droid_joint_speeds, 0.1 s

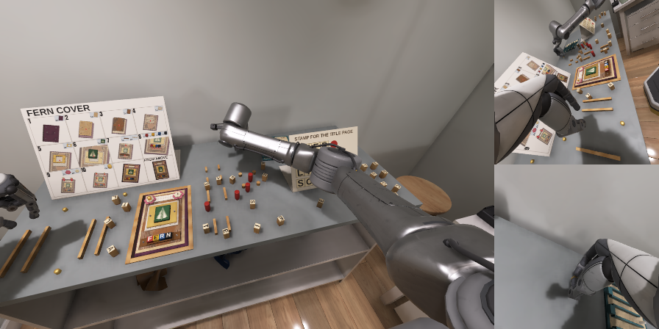R joints 64 27 -58 69 32 -74 68, 835 -137 22, 1 0 -100, 97 -25 1, 0, tips 18 39 123, 19 60 125, 7 47 71, -11 44 63. L joints 88 106 -93 120 127 -47 -43, 500 421 153, 0 0 -100, -50 87 0, 11, tips 15 -31 134, 17 -69 136, 7 -47 80, -11 -44 71. Torso joints 655. Base. Head -13 41. Camera 138 -17 541, 73 -17 -66, -23 -97 0

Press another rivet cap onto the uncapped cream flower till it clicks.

[0.02, 0.01, 0.02, 0.02, 0.02, -0.04, -0.02, 1.00, 0.000, 0.000, 0.000, 0.000, 0.000, 0.000, 0.000, 0.010, -0.015, 0.000, 0.000, 0.000, 0.00, 0.00, 0.00, 0.00, 0.00, 0.00, 0.00, 0.90, 0.000, 0.000, 0.000, 0.000, 0.000, 0.000, 0.000, 0.000, 0.000, 0.000, 0.000, 0.000, -0.001, 0.000, 0.000, 0.00, 0.00, 0.00]
